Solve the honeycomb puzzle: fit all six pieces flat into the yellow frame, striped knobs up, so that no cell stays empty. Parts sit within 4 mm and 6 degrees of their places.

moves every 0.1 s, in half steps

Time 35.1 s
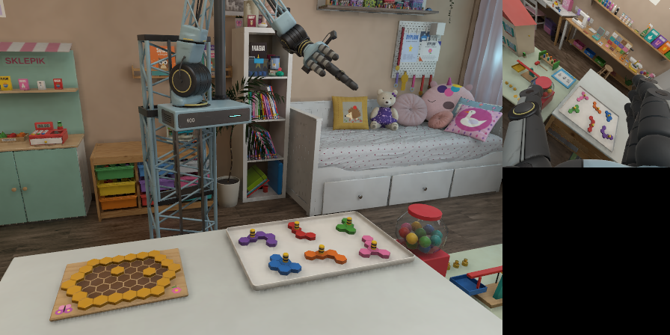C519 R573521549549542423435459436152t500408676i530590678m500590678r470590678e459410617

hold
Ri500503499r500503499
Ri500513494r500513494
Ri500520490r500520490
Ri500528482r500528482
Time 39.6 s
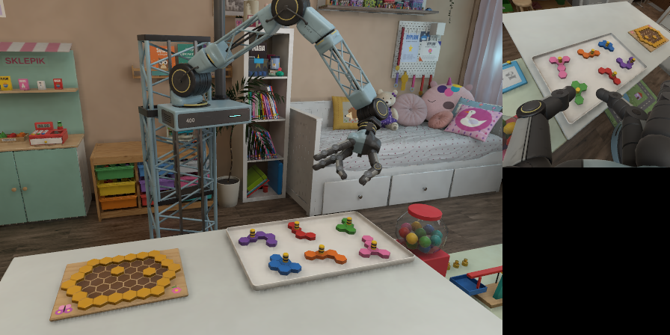C519 R583598513463562431408485536036t500469676i530625657m500528678r470625657e533467579

R506550485500512496500
R503546486500510496500
R502540485501508498500
R503532490501508498500
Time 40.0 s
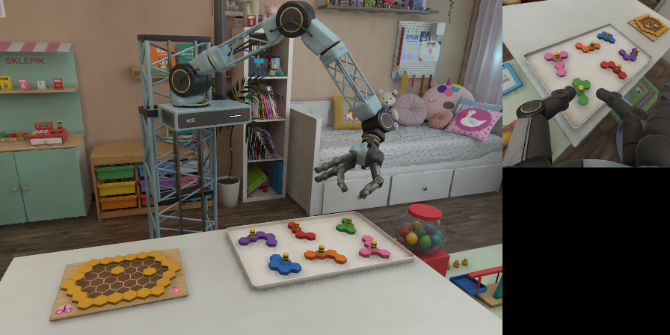C519 R584607510459563434411487543036t500469676i530625657m500529678r470625657e537476576

R502526492499506497500
R500518496499504497500
hold
hold
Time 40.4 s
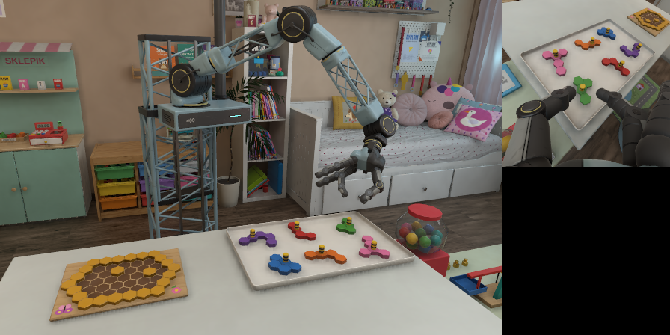C519 R584610510458564435412488545036t500469676i530625657m500529678r470625657e538480575

R498500499
R496502491t500504500m500496500
R493506484t500505500m500495500
R488520473500498500500t500505500
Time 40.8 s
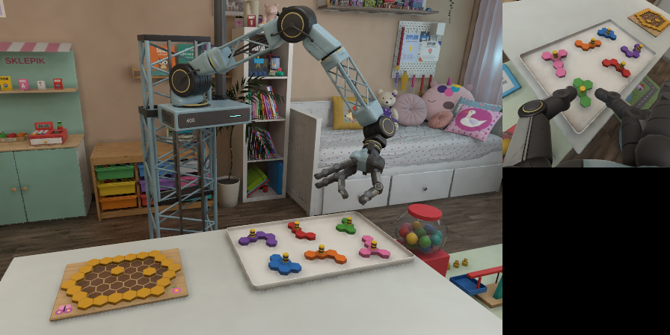C519 R583611507458564435411488545030t500472676i530625657m500525678r470625657e538480574

R484536466t500501500m500498500
R484552466t500506498i500497503m500491497r500497503
R488556473t500503500i500499500m500497500r500499500
R492550486t500506500m500495500
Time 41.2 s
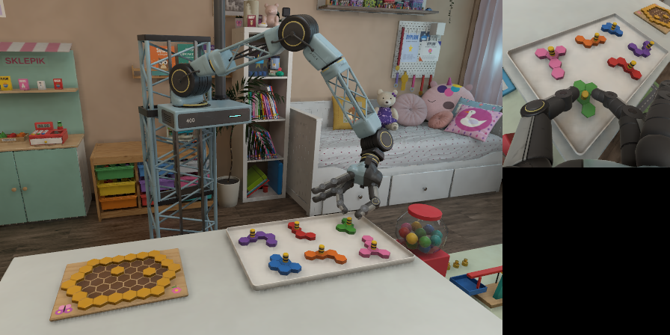C519 R580622501458564435411488545020t500476675i530623659m500520677r470623659e539487570

R498534495t500507501i500501499r500501499
R500518500t500504501m500497501
Rt500504500m500496500
Rt500504500m500496500
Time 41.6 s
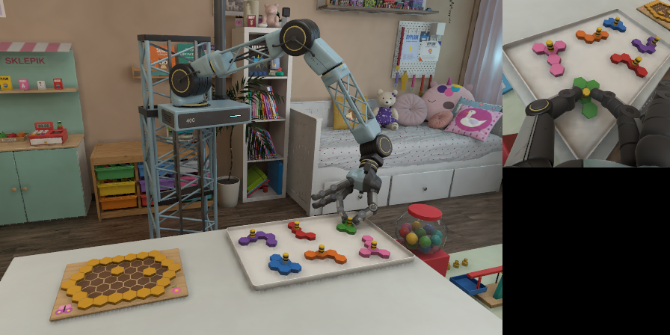C519 R580625501459564435411488544013t500481676i530623659m500517678r470623659e540491569

Rt500503499m500497499
Rt500507497i500499500m500489496r500499500
R500498500t500512495i500495504m500481492r500495504
R500492500t500513494i500492506m500479490r500492506
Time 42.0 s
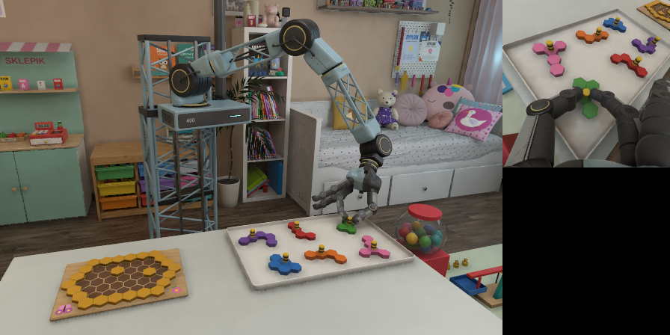C519 R580625501459564435411488544009t500483675i530617664m500515678r470617664e540491569

R498484499t500514494i500493505m500479490r500493505
R498470499i500495503m500480491r500495503e493474508
R500458500i500499501r500499501
R502456501i500501499r500501499
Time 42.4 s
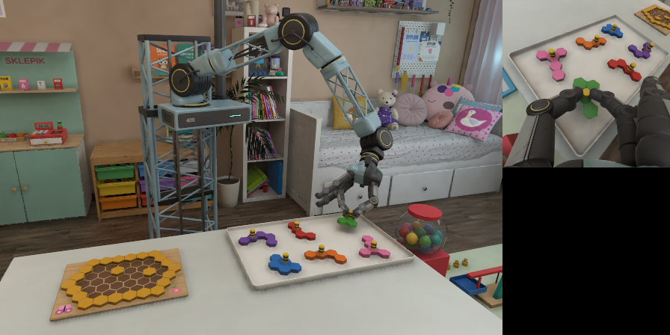C519 R580618501459564435411488544008t500483675i530606672m500515677r470606672e539486570

R499466502502500501500
R498478499
hold
hold
hold
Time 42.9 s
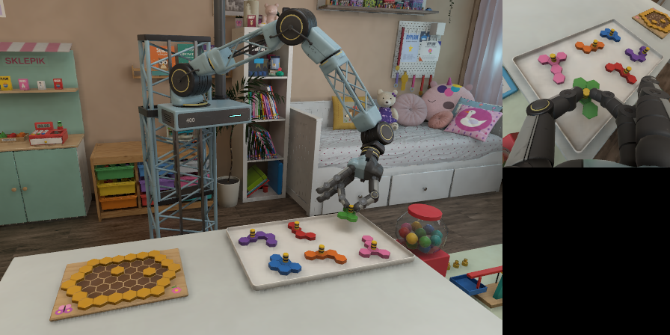C519 R580615501459564435411487544008t500483675i530603674m500515677r470603674e537483570

R489496496500496500500
R475490488500492500500
R451482477498484499500
R429480467498474499500
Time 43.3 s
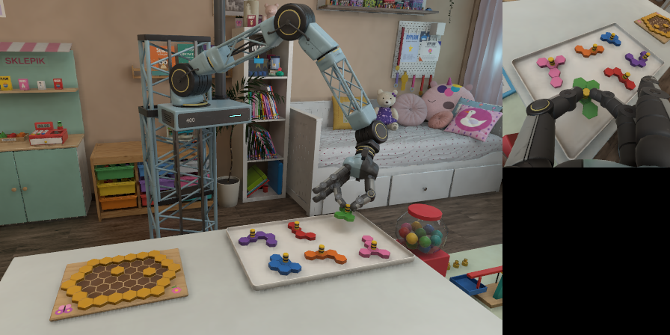C519 R575613498463564432408488538008t500483675i530603674m500515677r470603674e534477570

R405478457500466500500
R392480452500462500500
R397488454500466500500e455438503
R409494461500470500500e470458509
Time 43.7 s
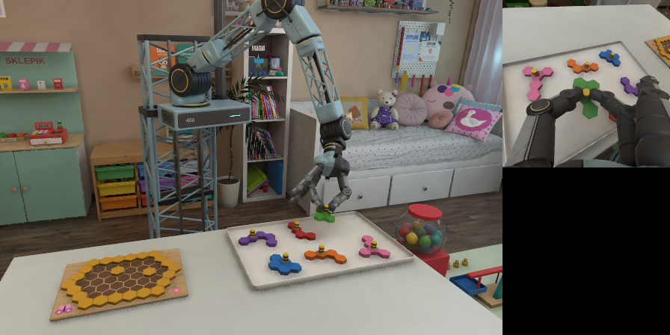C519 R555609488482563425402488514008t500483675i530603674m500515677r470603674e524462570

R420498463500472500500e472468501
R422498464500472500500
R422498464500474500500
R425498466500474500500
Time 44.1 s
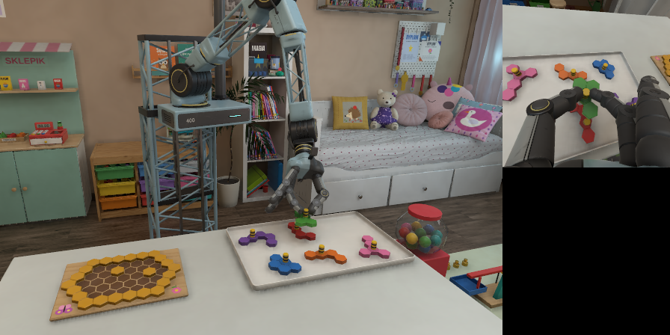C519 R539609480497563423401488494008t500483675i530603674m500515677r470603674e517457566

R425500466500474500500
R424500465500472500500
R423500462498472499500
R423500462498472499500
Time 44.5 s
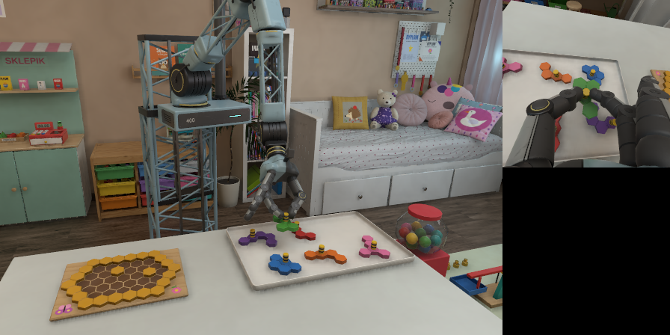C519 R523609473512563423404488475008t500483675i530603674m500515677r470603674e502454553

R423500462501472498500
R425498463501472498500
R425498463498472499500e401498443
R426498461498472499500e412502453
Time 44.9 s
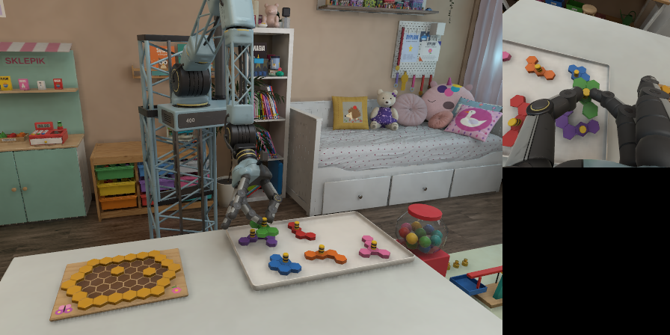C519 R507609465527563427411488457008t500483675i530602674m500515677r470603674e482453540

R426500461501472498500e407502458
R424498460501472498500e395504458
R422498459498472499500
R420500458498472499500
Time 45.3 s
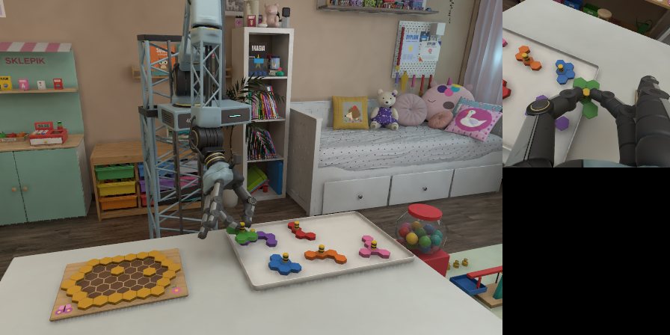C519 R492609457541563434421489440008t500483675i530602674m500515677r470602674e462453531

R420500458500472500500
R419498457501470498500
R417498456499470497500
R416498453498470499500e413524479
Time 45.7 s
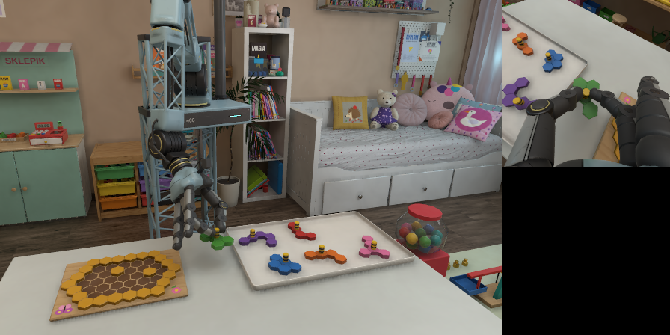C519 R475609449554563444435489425008t500483675i530602674m500515677r470602674e438456525

R420498455498470499500e457530478
R421498456500470500500e494538474
R412500453500466500500e491548467
R399500447500462500500e464562462
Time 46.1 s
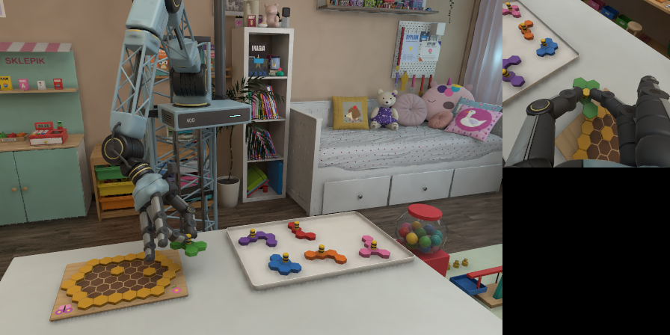C519 R458609439565563457453489412008t500483675i530602674m500515677r470602674e433464520

R389502445501462498500
R392504447501462498500
R405512452500466500500
R422522459500472500500
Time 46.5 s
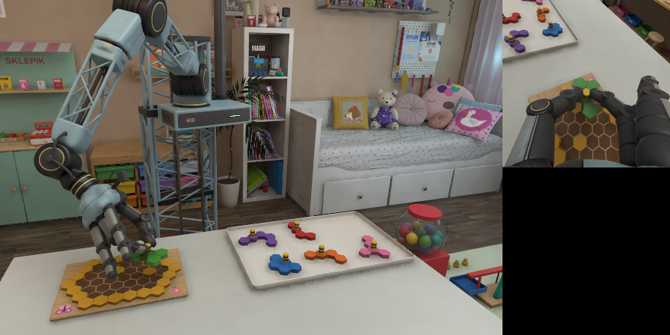C519 R436610428575562477479490403008t500483675i530602674m500515677r470602674e421481512

R443532471500480500500
R468538484498488499500
R486534492
R497526498
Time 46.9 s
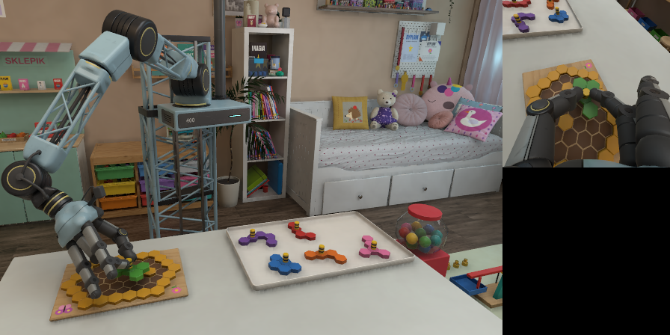C519 R428617424577562485489490401008t500483675i530602674m500515677r470602674e416495507

R500514500
R502506501
hold
hold
hold
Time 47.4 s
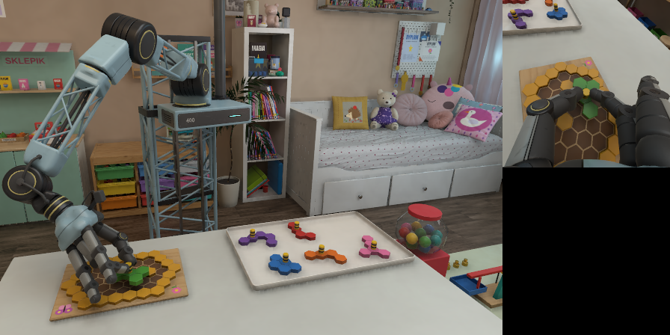C519 R428619424577562485489489401008t500483675i530602674m500515677r470602674e415496507

R500500500
R500502500
R500506500
R500510500
R501510498502500501500
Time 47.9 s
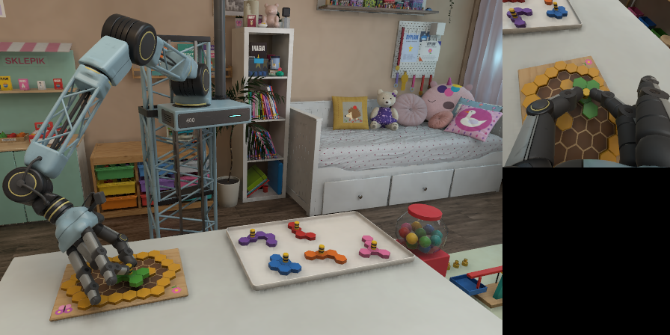C519 R428620424577562485489490401008t500483675i530602674m500515677r470602674e415497507

R501508498
R502506501
R499506502
R500506500
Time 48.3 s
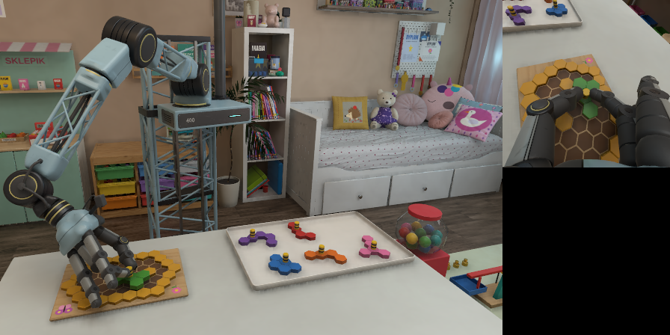C519 R428622424577562485489490401008t500483675i530602674m500515677r470602674e416498506

R500508500
R500510500
R500508500
hold
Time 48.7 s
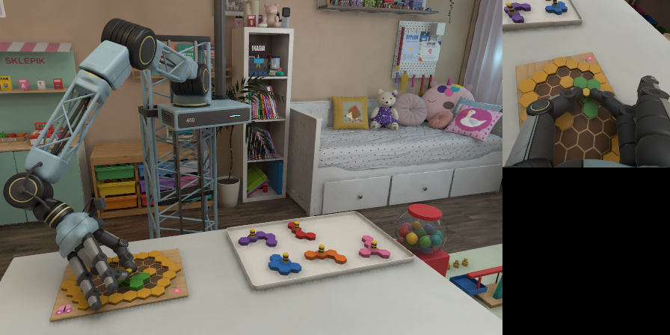C519 R428624424577562485489490401008t500483675i530602674m500515677r470602674e415499506

hold
hold
hold
R502500501t500507497i500503498m500490496r500503498
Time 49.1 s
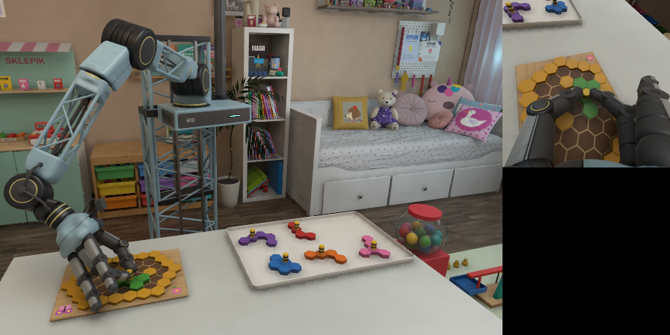C519 R428624423577562485489490401008t500483675i530602674m500515677r470602674e415500506

R500502500t500501500i500501500m500499500r500501500
Rt500499500m500501500
Rt500499500
Rt500499500
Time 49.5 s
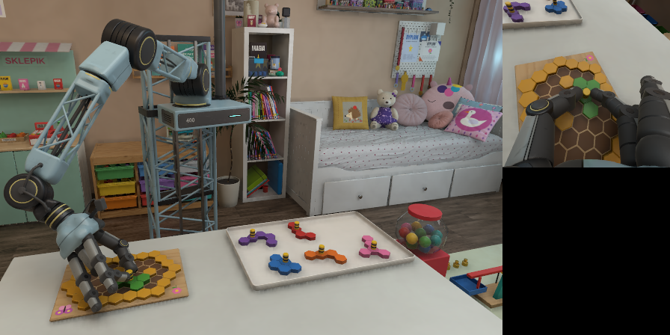C519 R428624423577562485489490401012t500482676i530603674m500517678r470603674e415500506

R502498501t500498500m500500499
R502488501t500494500i500505497m500505500r500505497
R502474501t500491500i500513491m500508500r500513491
R504458505t500493500i500515489r500515489e503464511
